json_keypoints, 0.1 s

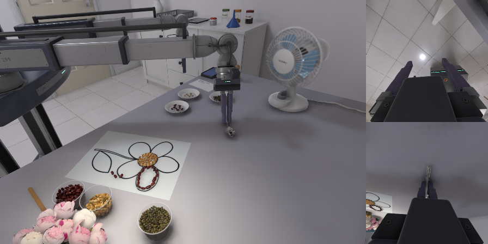R 835 -310 17, -2 -36 -93, 100 -3 -1, 6. L 720 251 2, 0 0 -100, 0 -100 0, 80. Camera 676 -898 425, 1 82 -57, 100 -5 -5
{"right": {"points": [836.5, -267.1, 129.4, 821.6, -309.6, 17.4, 847.7, -310.4, 17.3]}, "left": {"points": [720.0, 250.9, 121.6, 719.8, 201.0, 1.6, 719.8, 301.0, 1.7]}}

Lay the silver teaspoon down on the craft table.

{"right": {"points": [836.0, -266.3, 129.5, 824.5, -309.3, 17.6, 844.5, -309.9, 17.5]}, "left": {"points": [720.0, 250.8, 121.2, 719.9, 200.9, 1.2, 719.9, 300.9, 1.2]}}
